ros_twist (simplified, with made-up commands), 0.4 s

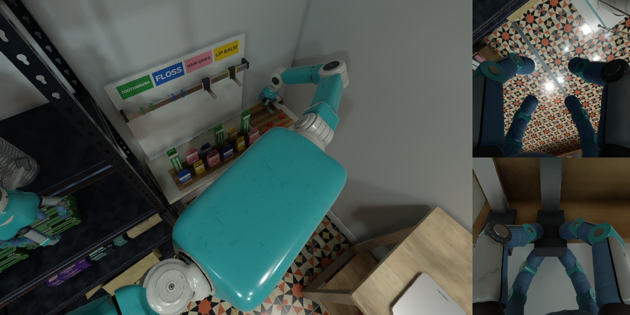R 425 -628 69, 30 -6 -95, 81 54 22, 26, tips 0 -20 122, 20 0 122, 0 19 122, -19 0 122. L 293 359 516, 1 0 -100, 0 -100 0, 48, tips 0 31 123, 30 0 124, 0 -30 124, -30 0 124. Base. Camera -63 188 976, 33 -39 -86, -74 -67 1

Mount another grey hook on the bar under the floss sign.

right_twist: {linear: {x: -0.006, y: 0.001, z: 0.055}, angular: {x: 0.00, y: 0.00, z: 0.00}}
right_gripper: {position: 0.011}
right_thumb: {thumb_x: 0.000, thumb_y: 0.007, thumb_z: -0.004}
right_index: {index_x: -0.010, index_y: -0.003, index_z: -0.006}
right_middle: {middle_x: 0.000, middle_y: -0.008, middle_z: -0.004}
right_ring: {ring_x: 0.008, ring_y: -0.003, ring_z: -0.004}
left_twist: {linear: {x: 0.000, y: 0.000, z: 0.000}, angular: {x: 0.00, y: 0.00, z: 0.00}}
left_gripper: {position: 0.048}
left_thumb: {thumb_x: 0.000, thumb_y: 0.000, thumb_z: 0.000}
left_index: {index_x: 0.000, index_y: 0.000, index_z: 0.000}
left_middle: {middle_x: 0.000, middle_y: 0.000, middle_z: 0.000}
left_ring: {ring_x: 0.000, ring_y: 0.000, ring_z: 0.000}
cmd_vel: {linear: {x: 0.000, y: 0.000}, angular: {z: 0.000}}
